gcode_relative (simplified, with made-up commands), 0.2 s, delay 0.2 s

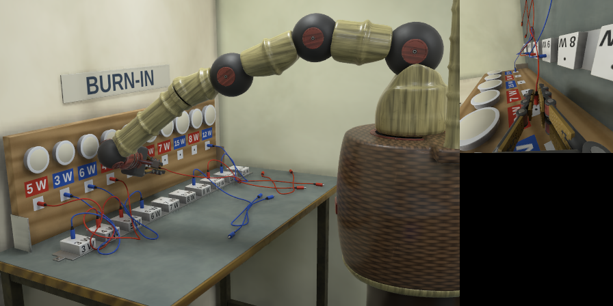R 774 -337 889, -16 -92 -37, 13 35 -93, 10. Base. Camera 238 1284 1309, 17 -96 -22, -98 -17 -3

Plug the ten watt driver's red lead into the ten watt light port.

G91 G1 X4.3 Y-1.8 Z0.2 A-0.3 B0.2 C0.3 S0.0
